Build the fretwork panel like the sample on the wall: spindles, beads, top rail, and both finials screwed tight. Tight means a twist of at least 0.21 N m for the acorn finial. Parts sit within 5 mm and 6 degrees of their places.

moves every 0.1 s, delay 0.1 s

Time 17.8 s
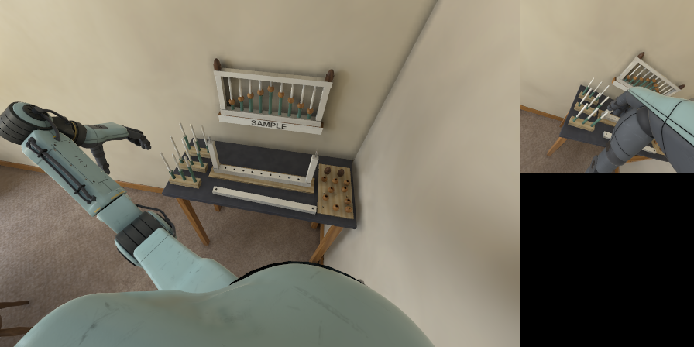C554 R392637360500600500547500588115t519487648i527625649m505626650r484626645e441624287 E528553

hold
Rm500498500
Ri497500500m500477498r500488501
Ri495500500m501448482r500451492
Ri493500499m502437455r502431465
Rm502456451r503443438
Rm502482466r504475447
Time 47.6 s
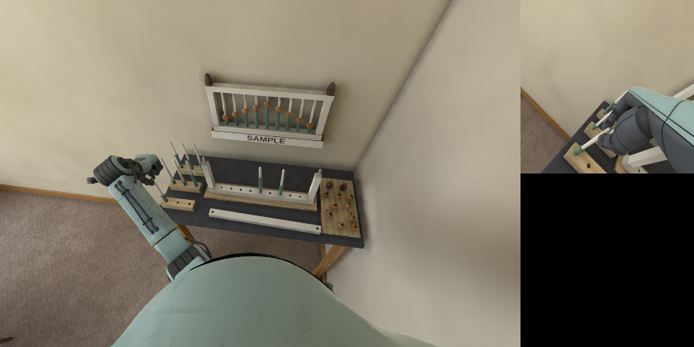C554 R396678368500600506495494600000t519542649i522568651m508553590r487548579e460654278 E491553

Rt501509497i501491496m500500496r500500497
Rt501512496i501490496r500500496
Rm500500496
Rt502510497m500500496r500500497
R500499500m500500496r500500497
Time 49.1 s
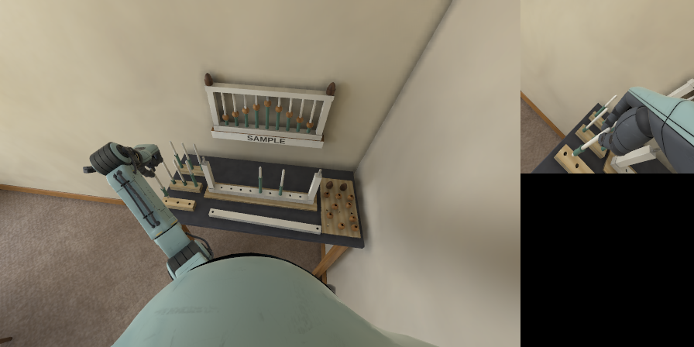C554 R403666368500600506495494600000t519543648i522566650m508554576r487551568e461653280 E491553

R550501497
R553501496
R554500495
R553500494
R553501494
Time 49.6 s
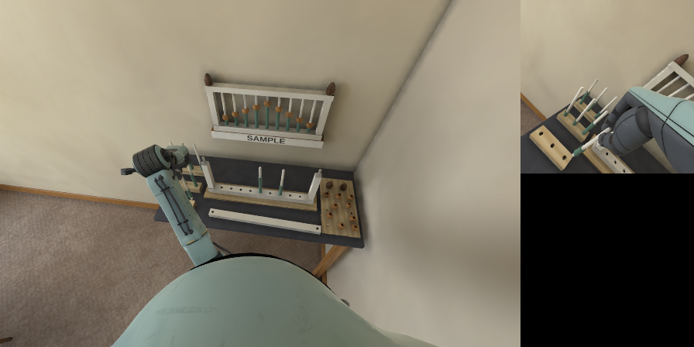C554 R431666366499600506495494600000t519543648i522566650m508554576r487552568e477661275 E491553

R554501494
R554500494
R553500494
R553500494
R553500494
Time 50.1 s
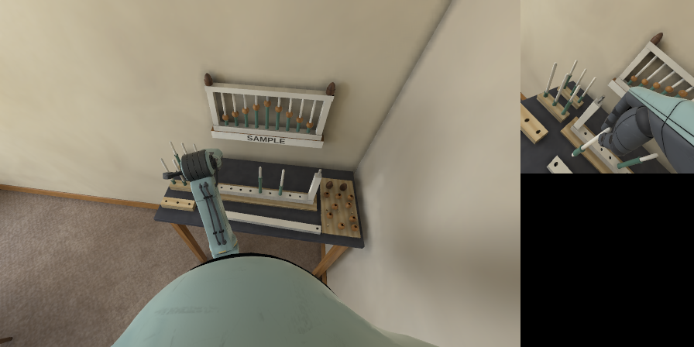C554 R461666363499600506495494600000t519543648i522566650m508554576r487552568e491667269 E491553

R553500495
R554500496
R554500497
R554500499
R553500501
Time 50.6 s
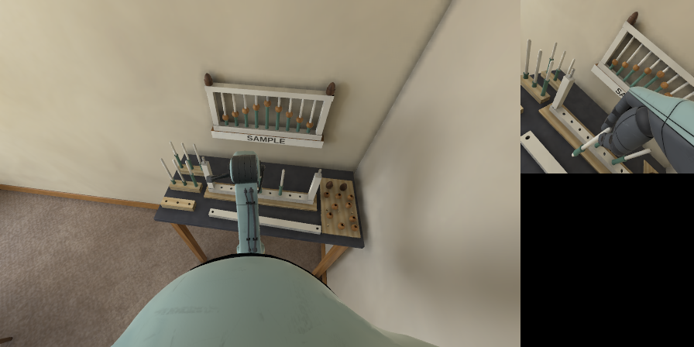C554 R491666361499600506495494600000t519543648i522566650m508554576r487552568e501669264 E491553

R553499503
R553498506
R552498509
R548497513
R542497517
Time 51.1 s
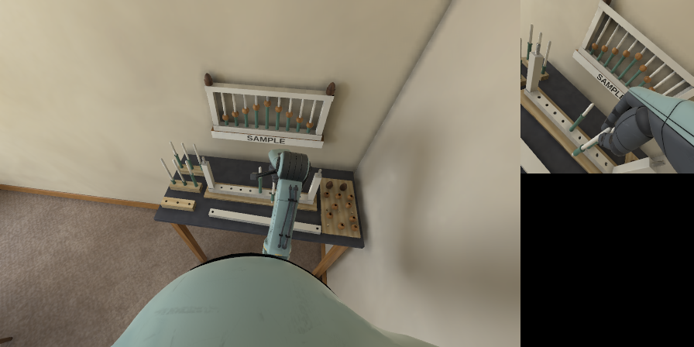C554 R520666363499600506495494600000t519543648i522566650m508554576r487552568e511667268 E491553

R533497519
R525497518
R516500514
R508504509
R504505505
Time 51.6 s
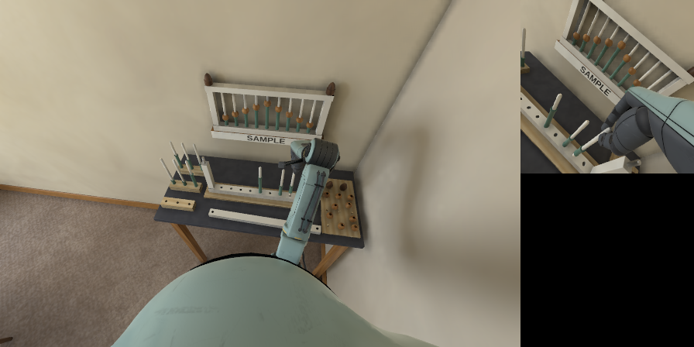C554 R537665373499600506495494600000t519543648i522566650m508554576r487552568e519663277 E491553

R501504501
R499504500
R499503500
R500502500
hold
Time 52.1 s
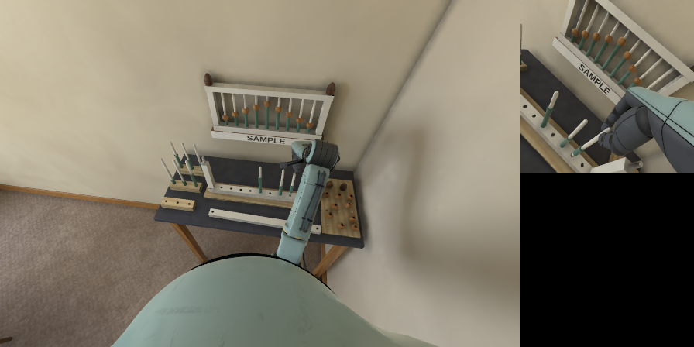C554 R538667374500600506495494600000t519543648i522566650m508554576r487552568e519663277 E491553

Rt503510497
hold
hold
R500503500
R500506501
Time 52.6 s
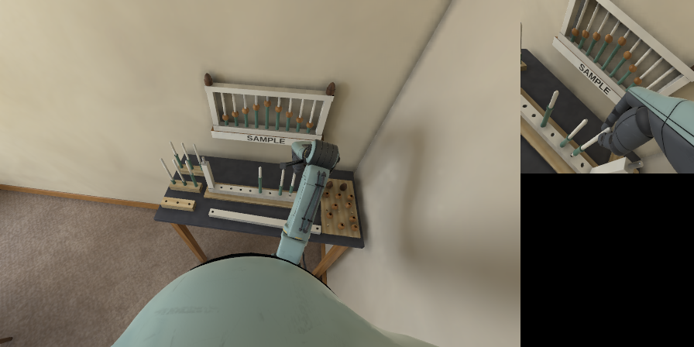C554 R538667374500600506495494600000t520543648i522566650m508554576r487552568e519663277 E491553

R500507501
R499507500
hold
R500501500
hold
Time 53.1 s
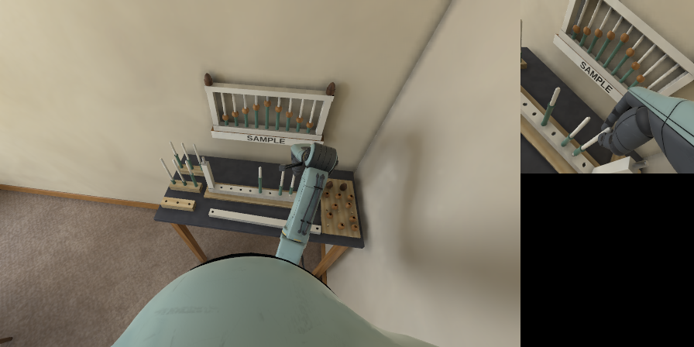C554 R538671374500600506495494600000t520543648i522566650m508554576r487552568e518664275 E491553

hold
R500505500
R500510499
R500511499
R500508499
hold
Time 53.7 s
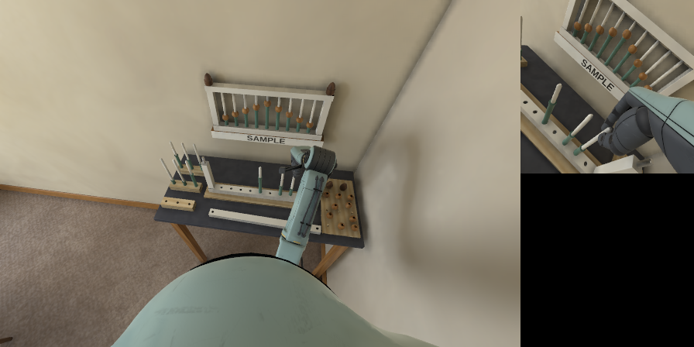C554 R538674374500600506495494600000t520543648i522566650m508554576r487552568e517665274 E491553

R500501500
hold
hold
R500500500t501507498i501492497
R500501500t500502499i500497499
Rt500499500i500501500
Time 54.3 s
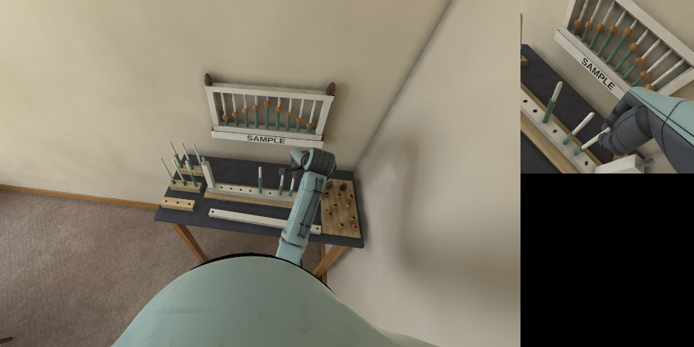C554 R538675374500600506495494600000t520542648i522566650m508554576r487552568e517665273 E491553

hold
Ri500501500
R500497500t501499500i500501500
R499486500t500497500i499503500
R498475499t500493500i499509499m500498503r500498503
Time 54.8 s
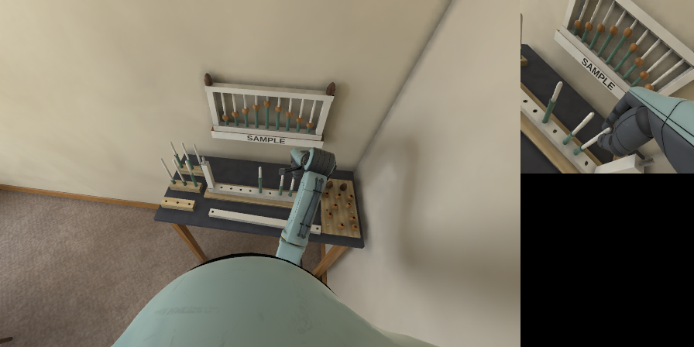C554 R538674374500600506495494600002t520540649i522569651m508554576r487552568e517665273 E491553

R493475496t500491500i499511499m500499505r500499506
R485481491m500499509r500499506
R473480487t500498500m500500508r500499506
R463477485m500501505r500498505
R457478486m500500503r500498504
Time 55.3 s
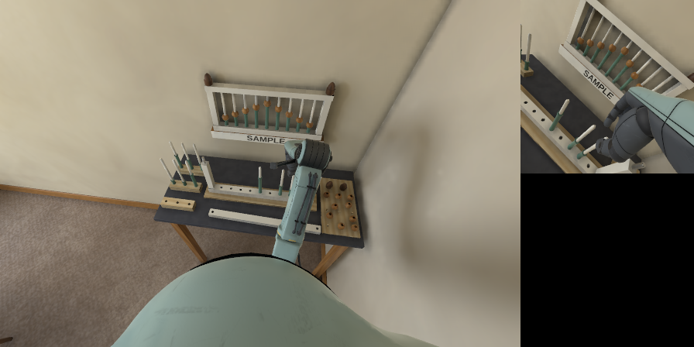C554 R529661370500600507495493600015t520532649i521580650m508552585r487550576e516664276 E491553

R454482490m500500503r500499503
R451486495
R449489499m500500502
R449493504
R449497508
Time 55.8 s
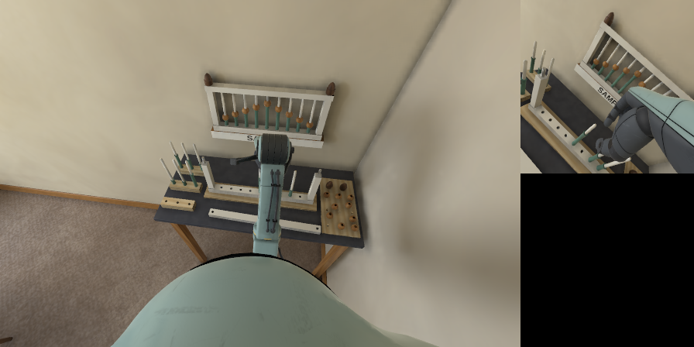C554 R503653366500600506495494600015t520532649i521580650m508552589r487548580e506664278 E491553

R450501511
R451503514
R451505515
R451507515
R451508515
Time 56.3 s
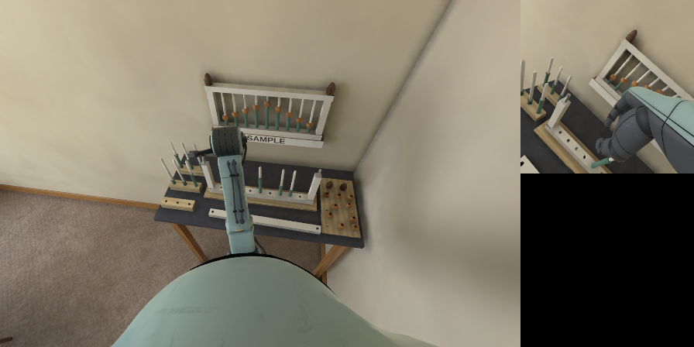C554 R475654373500600506495494600015t520532649i521580650m508552589r487548580e494662282 E491553

R452509515
R453509516
R453511516
R453512516
R454513516
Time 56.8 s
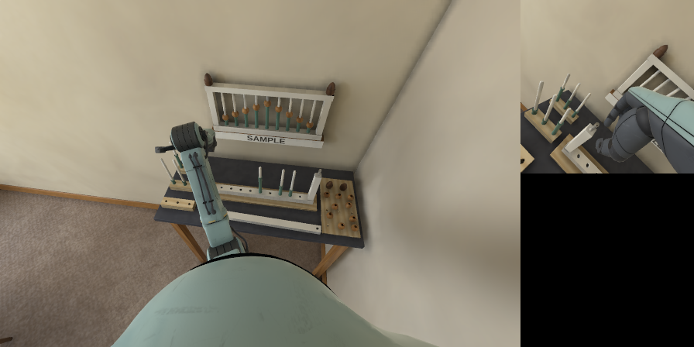C554 R448660381500600505495495600015t520532649i521580650m508552589r487548580e482658286 E491553

R456513516
R460513514
R473515510
R486515505
R496510502
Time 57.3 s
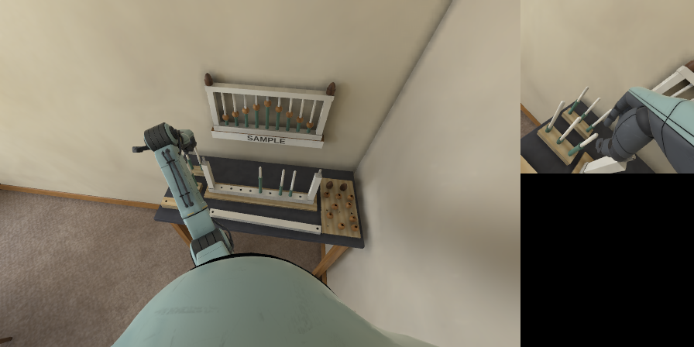C554 R428667388500600505495495600015t520532649i521580650m508552589r487548580e472652290 E491553

hold
R501500500
hold
R500501500t500501500
R500508501t500505500i500497500
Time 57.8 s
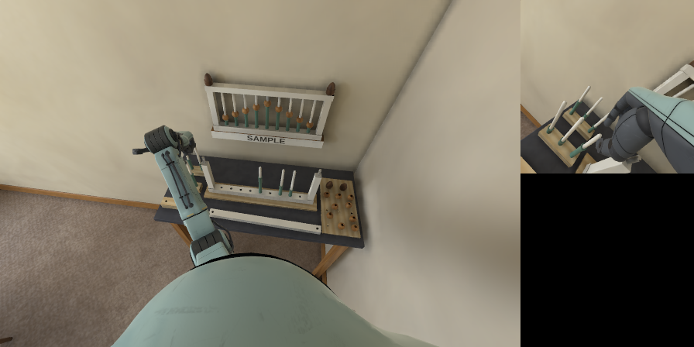C554 R427669388500600506495494600015t520532649i521580650m508552589r487548580e472653289 E491553

R500514501
R501517501t500504500
R501517500t500504500i500497500
R500513500
R500507500t499504500i500497500
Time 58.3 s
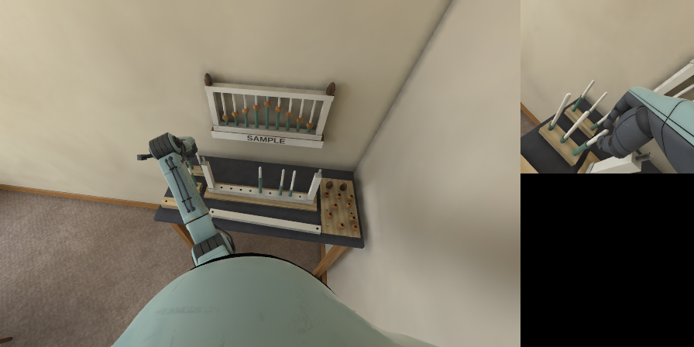C554 R427677388500600506495494600006t520539649i521576650m508552589r487548580e473654287 E491553

R500503500t499504500i500497500
Rt500504500i501497500
Rt500504500i500497500
Rt500504500i500497500
Rt500504500i500497500
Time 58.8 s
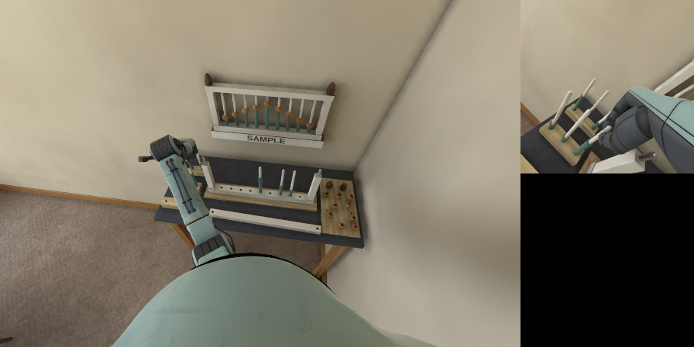C554 R427678389500600506495494600000t519544649i521572650m508552589r487548580e474655286 E491553

Rt500501500i500499500
Rt501504498i501496498m500500499r500500499
Rt501508497i501492497m500500496r500500496
R500499500t501509496i501491497
R500494500t501509497i501492498m500500496r500500496
R500487500m500500496r500500497
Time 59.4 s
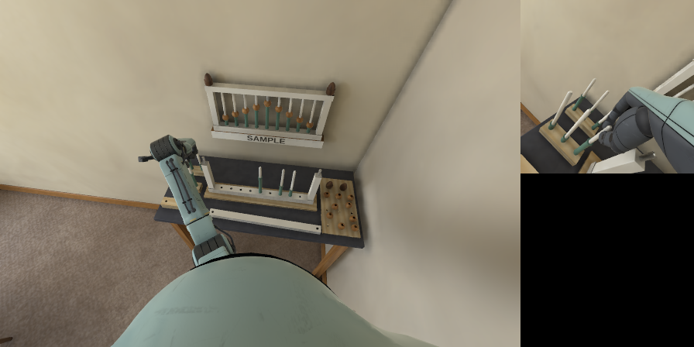C554 R427678389500600506495494600000t519546648i521571649m508552586r487548576e474655286 E491553

R500480500t501508498m500500496r500500497
R500477500m500500496r500501497
R501479498
R503483495m500500496r500501497
R509491489
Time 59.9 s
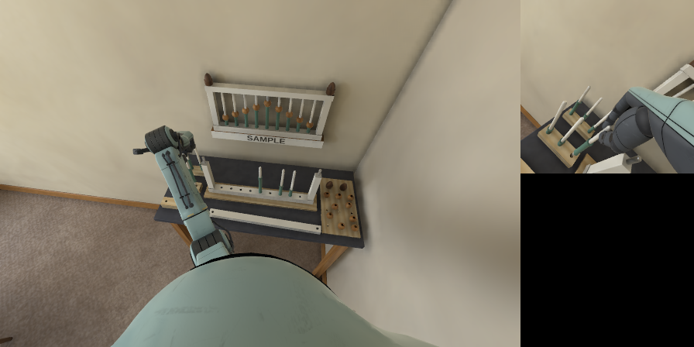C554 R427668388499600506495494600000t519546648i521570650m508553580r487549572e472653289 E491553

R516496482m500501497r500501497
R524498478
R532497477
R540497478r500502499
R545497480
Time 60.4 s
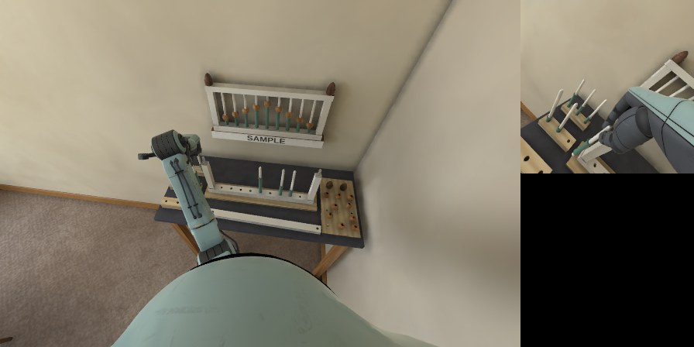C554 R438665379499600507495493600000t519546648i521570650m508554576r487550568e478658283 E491553

R548496482
R549496484
R550496487
R551495489
R551496491
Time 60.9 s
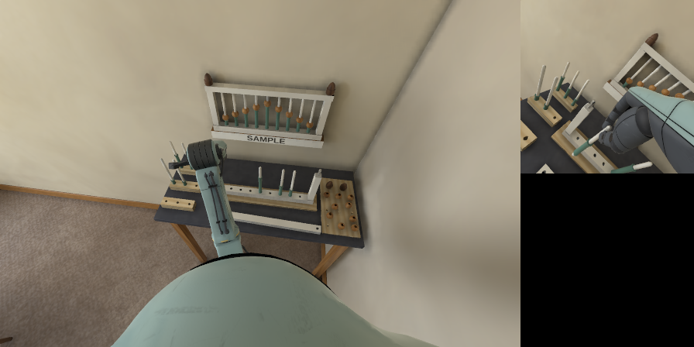C554 R464663369499600507495493600000t519546648i521570650m508554576r487552567e490665275 E491553

R551496493
R551497496
R550498499
R547500504
R543502508
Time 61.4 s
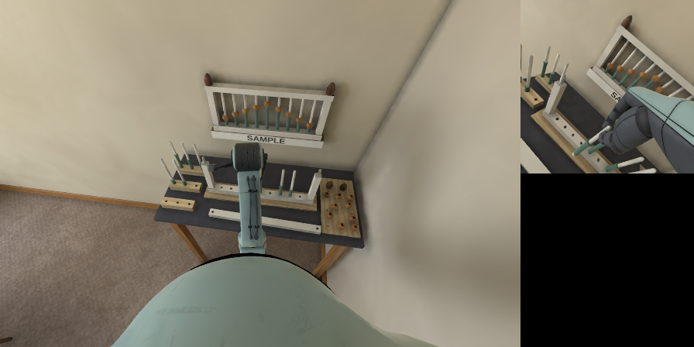C554 R492661366499600506495494600000t519546648i521570650m508554576r487552567e501666272 E491553

R537503512
R531504515
R525505516
R519506516
R512507512
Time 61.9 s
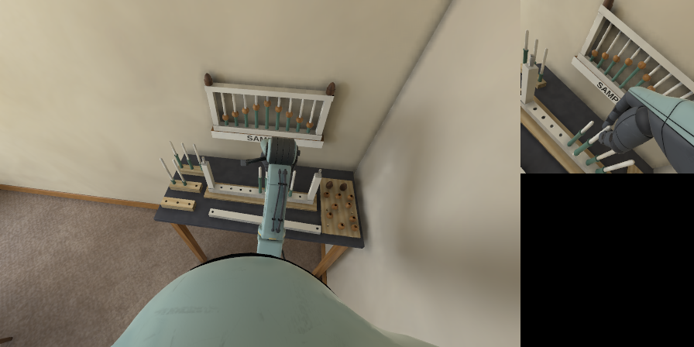C554 R512663373499600506495494600000t519546648i521570650m508554576r487552567e509664277 E491553

R506509507
R502507503
R500504500
R500503500
R500503500
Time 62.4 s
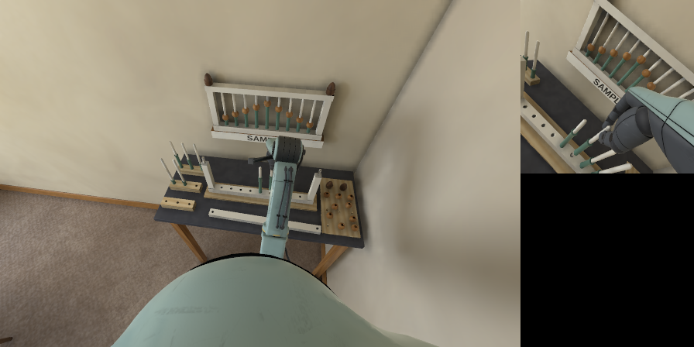C554 R515666377499600506495494600000t519546648i521570650m508554576r487552567e510664277 E491553

hold
hold
hold
R499503500
R499507500
R500509500
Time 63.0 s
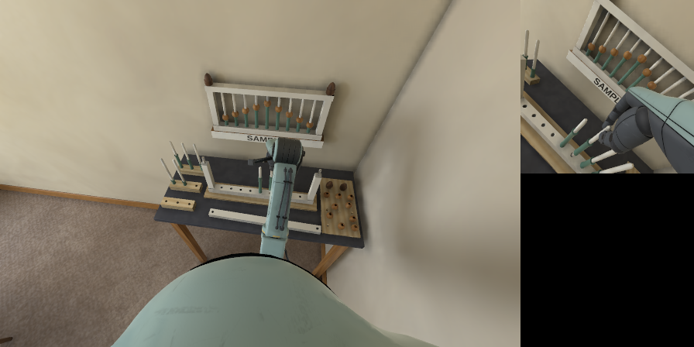C554 R515668377500600506495494600000t519546648i521570650m508554576r487552567e510664276 E491553

R500507500
R500504500
hold
hold
hold
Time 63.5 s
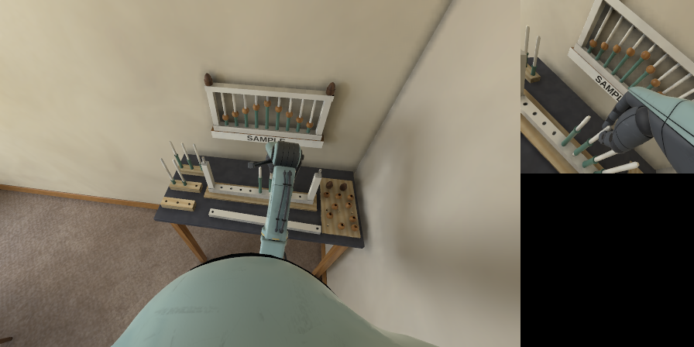C554 R515671377500600506495494600000t519546648i521570650m508554576r487552567e509665275 E491553

R500505500
R500510499
R500510498
R501508498
hold
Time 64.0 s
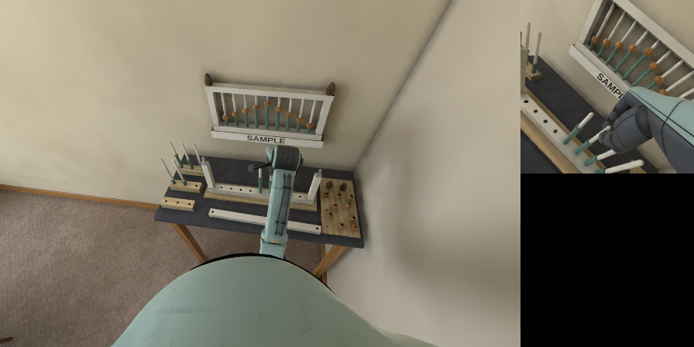C554 R515674377500600506495494600000t519546648i521570650m508554576r487552567e509666273 E491553

R500501500
Rt502508497m500500499
hold
Rt502506498i501494498
R500501499t500502500i500498500m500500501
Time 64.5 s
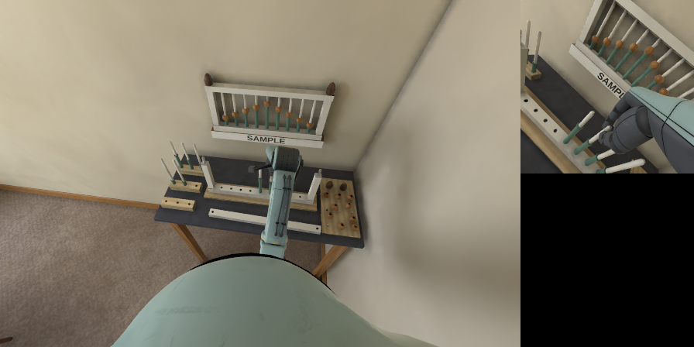C554 R515675377500600506495494600000t520546648i521570650m508554576r487552567e509666272 E491553

Rt499500500i500501500
R500501500t499500500
Rt500499500i500501500
Rt500499500i500501500
R500498500t500497500i499503500
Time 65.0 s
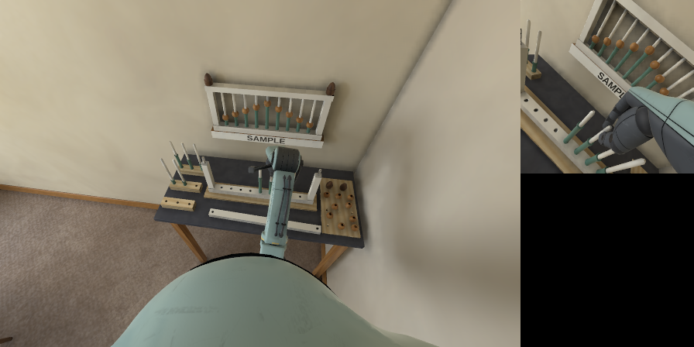C554 R515676376500600506495494600000t519544649i521572650m508554577r487552567e509666272 E491553

R499486500t500491500i499507500m500500502r500498503
R497474500t500490500i499508500m500501505r500497507
R489478502t500492500i499505500m500500506r500497508
R477489504i500501500r500498507
R463493506m500497506r500499505
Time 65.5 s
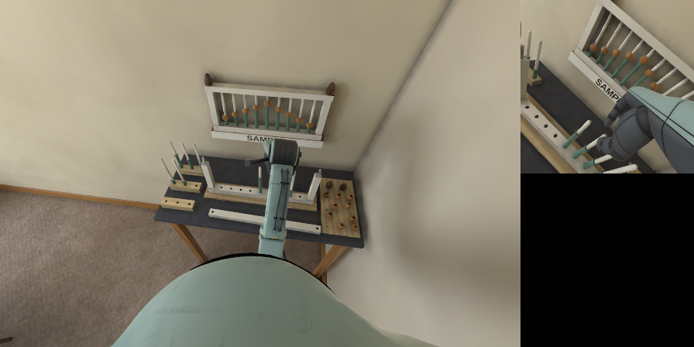C554 R512668377500600506495494600014t519534648i520580650m508554582r487549575e509665276 E491553

R452493507m500498505
R447494507m499499504r500500502
R446495507m499501503
R447495507
R447496507
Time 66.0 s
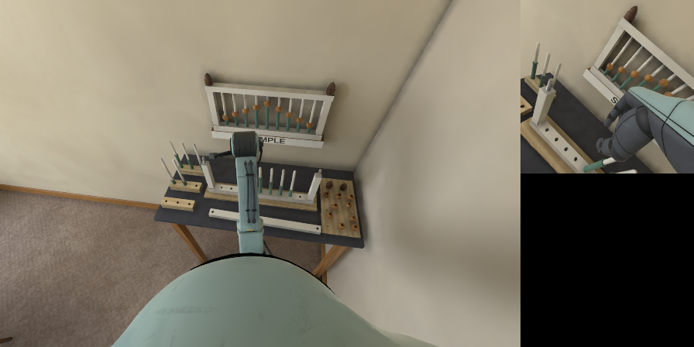C554 R485664381500600506495494600014t519533648i521580650m508552589r487548579e499663280 E491553

R447497508
R447498508
R447500507
R447501507
R447501507
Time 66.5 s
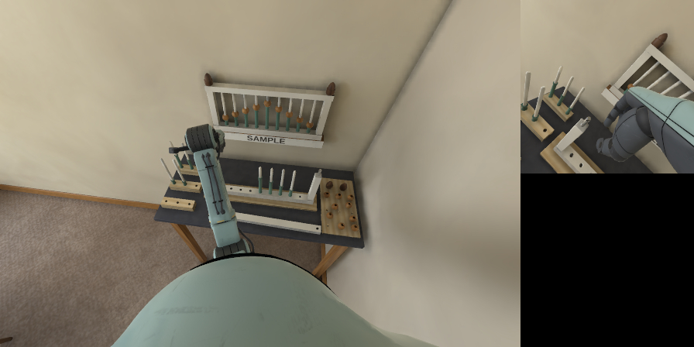C554 R455663384500600506495494600014t519533648i521580650m508552589r487548579e486659285 E491553

R447502507
R447503508
R447503508
R450504507
R456505506
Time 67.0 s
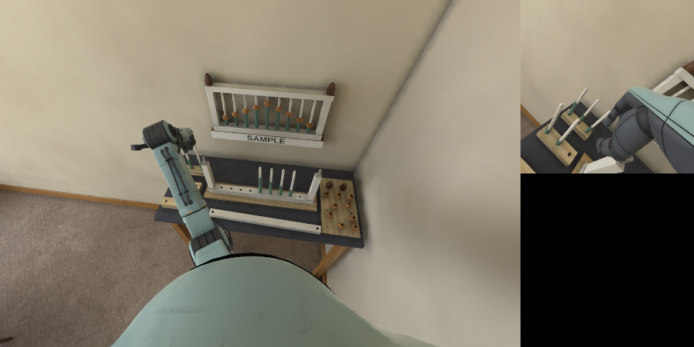C554 R425665388500600506495494600014t519533648i521580650m508552589r487548579e472652290 E491553

R469508504
R484511502
R495508501
R500503500
hold
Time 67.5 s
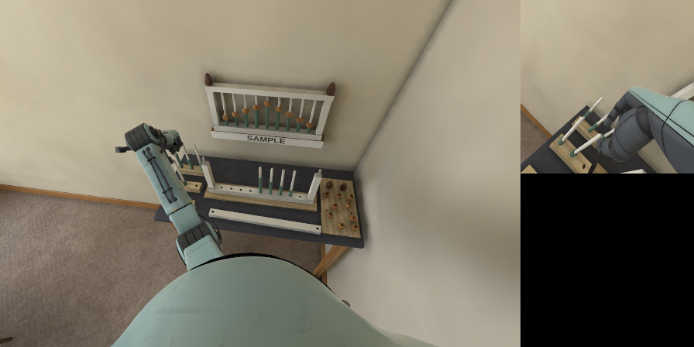C554 R413669390500600506495494600014t519533648i521580650m508552589r487548579e464648292 E491553

hold
R500507501t501501500
R500515501t501505500i500496500
R500518501
R500516501t500504500i500496500
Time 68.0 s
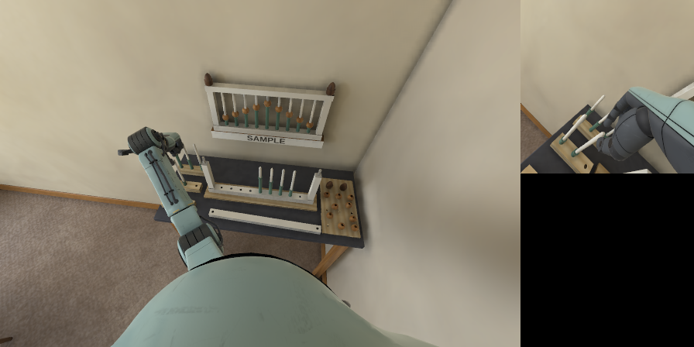C554 R413673390500600506495494600010t520536648i521578650m508552589r487548579e465648291 E491553

R501512500t499503500i500496500
R501508499t499503500i500496500
R500504500t500504500i501495500
Rt500504500i500495500
Rt500504500i500495500
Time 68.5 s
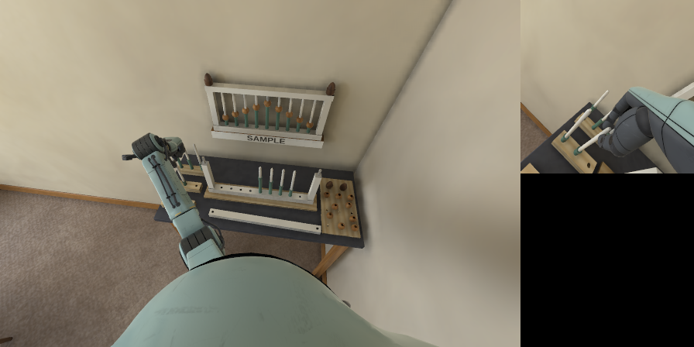C554 R413678390500600506495494600001t519541649i521571650m508552589r487548579e466650290 E491553

Rt500504500i500495500
Rt500501499i500498499
Rt501505498i501495498m500500499r500501499
Rt501509497i501492497m501500496r500500496
Rt501510497i501491497
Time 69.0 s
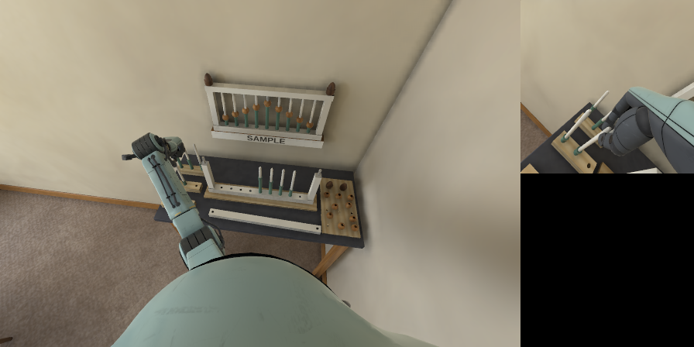C554 R413678390500600506495494600000t519543648i522568650m508553589r487549579e466650290 E491553

R500499500m500500496r500500496
R500493499m500500496r500500497
R500487500m500500496r500500497
R500481500m500500496r500501497
R501478499
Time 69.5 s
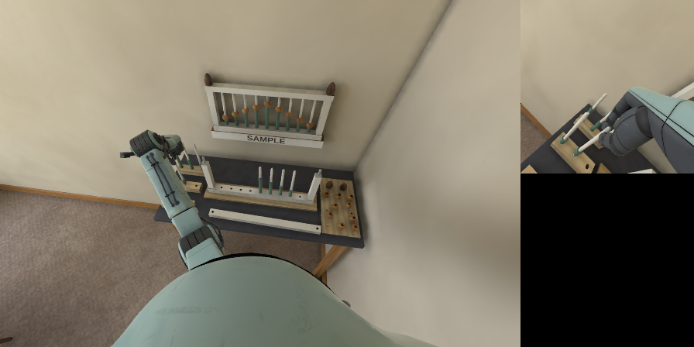C554 R413674390500600506495494600000t519544648i522568650m508553582r487548573e466649290 E491553

R502479498m500500496r500501497
R505483495
R513489490500499500500t502509498m500501497r500501497
R522495485500498500500
R533498482499497500500
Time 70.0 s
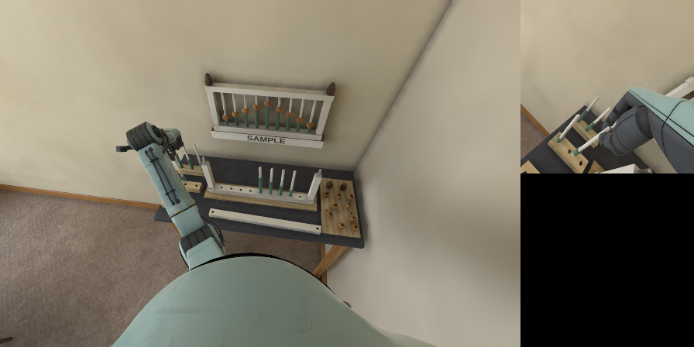C554 R417665387499600507494493600000t519544648i522568650m508553577r487550568e466649291 E491553

R542497481499497500500m500500499r500501499
R547497480500497500500
R550497481500496499500
R552497482499495499500
R553497483499496499500
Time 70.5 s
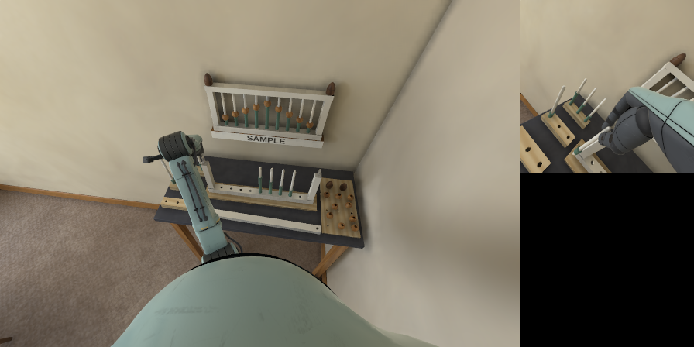C554 R442663377499600507487493599000t519544648i522568650m508554576r487551567e479659282 E491553

R554497484499496500500
R554497484499496500500
R554496485499496499500
R554496486499495499500
R554497486499495500500
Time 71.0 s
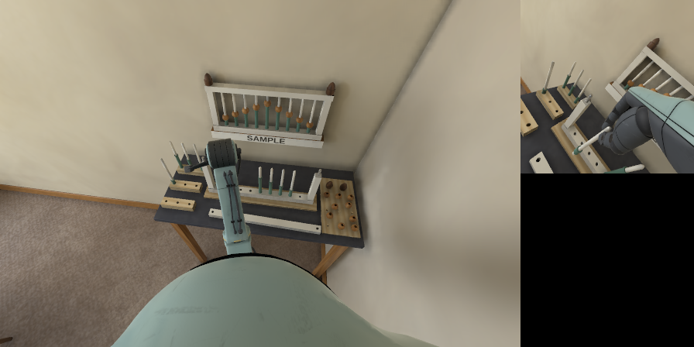C554 R471661368499600507479493598000t519544648i522568650m508554576r487551567e494665275 E491553

R554497487499496500500
R554497488499496499500
R554498489499496499500
R554498491500496500500
R554499494500496500500
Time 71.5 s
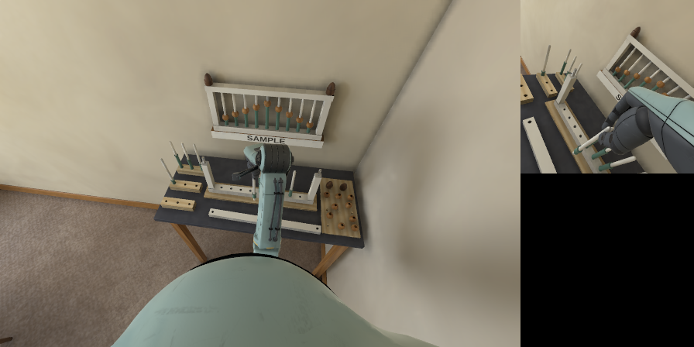C554 R501660361498600506471494595000t519544648i522568650m508554576r487551567e506666272 E491553

R555500497499496499500
R555500499499497499500
R553501504500497499500
R549503508500497499500
R543504512500498500500
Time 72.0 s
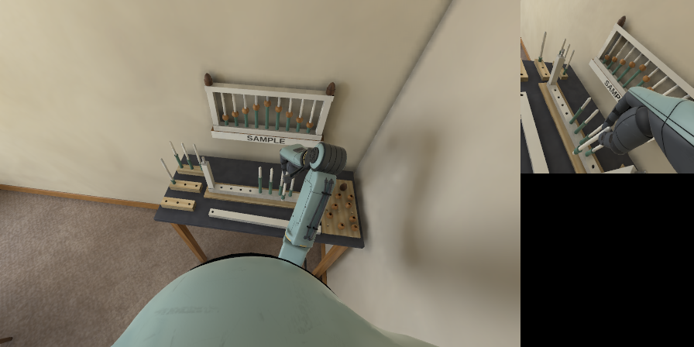C554 R531660361498600506464493593000t519544648i522568650m508554576r487551567e519664274 E491553

R537505516500499500500
R529506519
R522507519500500499500
R514508515
R508508510
